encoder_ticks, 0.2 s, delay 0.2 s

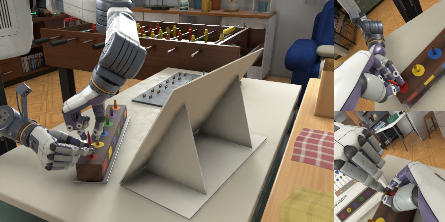R joints 1 13 -36 109 -36 -36 128, 548 -14 73, 62 74 -27, 77 -64 0, 0, tips 15 37 125, 16 55 126, 6 45 65, -10 42 58, -22 41 52. L joints 81 2 -91 45 118 -99 -114, 551 -10 109, 0 0 -100, 93 37 1, 5, tips 15 -33 125, 15 -61 126, 7 -44 72, -10 -40 65, -21 -39 58. Torso joints 656. Base. Camera 1098 -397 448, -58 71 -40, 78 63 0
2065,2192,1643,3287,1638,1634,3504,0,15,37,125,16,55,126,6,45,65,-10,42,58,-22,41,52,2974,2071,1016,2556,3389,922,747,5,15,-33,125,15,-61,126,7,-44,72,-10,-40,65,-21,-39,58,656,0,0,2048

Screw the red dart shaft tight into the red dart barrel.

2065,2191,1643,3287,1638,1634,3504,0,15,44,122,17,47,123,6,44,65,-10,42,58,-21,40,53,2968,2207,1020,2754,3414,1157,1078,5,15,-33,125,15,-61,125,6,-43,74,-10,-40,66,-21,-39,59,656,0,0,2048
